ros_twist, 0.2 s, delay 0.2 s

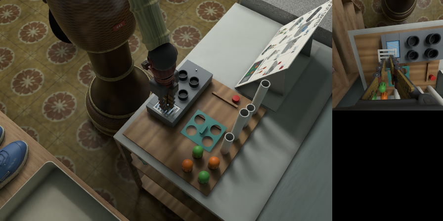R 634 -99 136, 0 0 -100, -15 99 0, 13. Camera 1053 -411 1067, -38 28 -88, 64 76 -3

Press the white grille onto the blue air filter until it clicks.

twist: {linear: {x: -0.014, y: 0.010, z: -0.071}, angular: {x: 0.00, y: 0.00, z: 0.00}}
gripper: {position: 0.000}
